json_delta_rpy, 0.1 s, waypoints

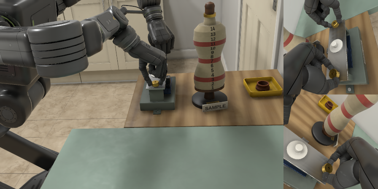R 464 -83 98, 0 0 -100, 100 6 0, 8, tips 15 31 125, 16 63 125, 7 45 63, -10 43 56, -22 41 51. L 465 74 99, 0 0 -100, -39 92 0, 8, tips 16 -31 124, 15 -63 126, 7 -45 63, -10 -42 57, -22 -41 51. Base. Camera 559 -919 518, -15 86 -48, 99 11 -10

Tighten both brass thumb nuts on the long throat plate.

{"right": {"position": {"x": 1.2, "y": 0.3, "z": -0.1}, "rotation": {"roll": -0.4, "pitch": 0.0, "yaw": -21.9}, "grip": 0.00, "thumb": {"thumb_x": 0.8, "thumb_y": 2.7, "thumb_z": -0.9}, "index": {"index_x": 0.0, "index_y": -2.3, "index_z": -1.1}, "middle": {"middle_x": 0.0, "middle_y": -0.6, "middle_z": 0.7}, "ring": {"ring_x": 0.1, "ring_y": -0.7, "ring_z": -0.1}, "little": {"little_x": 0.8, "little_y": -0.8, "little_z": 0.7}}, "left": {"position": {"x": -0.9, "y": 0.0, "z": 0.4}, "rotation": {"roll": -0.3, "pitch": -0.3, "yaw": -22.0}, "grip": 0.00, "thumb": {"thumb_x": 0.0, "thumb_y": -2.0, "thumb_z": -1.0}, "index": {"index_x": 0.0, "index_y": 2.0, "index_z": -1.0}, "middle": {"middle_x": 0.0, "middle_y": -0.1, "middle_z": 0.0}, "ring": {"ring_x": -0.3, "ring_y": 0.0, "ring_z": 0.1}, "little": {"little_x": -0.2, "little_y": 0.5, "little_z": -0.4}}, "base": {"forward": -0.2, "left": -0.2, "turn_left": 0.0}}
